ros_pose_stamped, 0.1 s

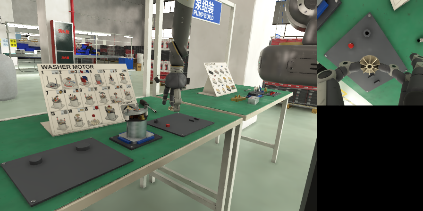R 498 -261 66, 1 0 -100, 50 -86 0, 44, tips 0 -36 158, 30 112 166, 0 32 160, -30 113 166. Base. Camera 184 688 328, 37 -90 -24, -92 -39 5
pose: {position: {x: 0.4977, y: -0.2610, z: 0.0664}, orientation: {x: 0.965, y: 0.261, z: 0.003, w: 0.000}}
gripper: {position: 0.0441}
thumb: {thumb_x: 0.0000, thumb_y: -0.0358, thumb_z: 0.1580}
index: {index_x: 0.0303, index_y: 0.1118, index_z: 0.1663}
middle: {middle_x: 0.0000, middle_y: 0.0316, middle_z: 0.1599}
ring: {ring_x: -0.0303, ring_y: 0.1128, ring_z: 0.1665}
base: {forward: 0.0000, left: 0.0000, turn_left: 0.000}

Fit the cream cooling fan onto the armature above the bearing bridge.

pose: {position: {x: 0.5007, y: -0.2483, z: 0.1156}, orientation: {x: 0.963, y: 0.268, z: -0.002, w: 0.001}}
gripper: {position: 0.0291}
thumb: {thumb_x: 0.0000, thumb_y: -0.0328, thumb_z: 0.1570}
index: {index_x: 0.0303, index_y: 0.1119, index_z: 0.1661}
middle: {middle_x: 0.0000, middle_y: 0.0275, middle_z: 0.1585}
ring: {ring_x: -0.0303, ring_y: 0.1127, ring_z: 0.1666}
